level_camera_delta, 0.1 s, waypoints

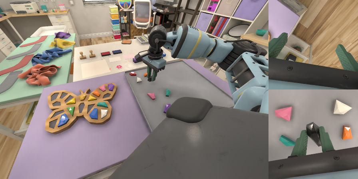R 94 351 437, 0 100 0, -58 0 82, 27. L -433 145 -108, 0 100 0, -73 0 -68, 110. Base. Head -43 46. Camera 431, 0 72 70, 100 0 0

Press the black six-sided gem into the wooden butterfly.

R418500465500558500492 L500500500 B500500500 E505499
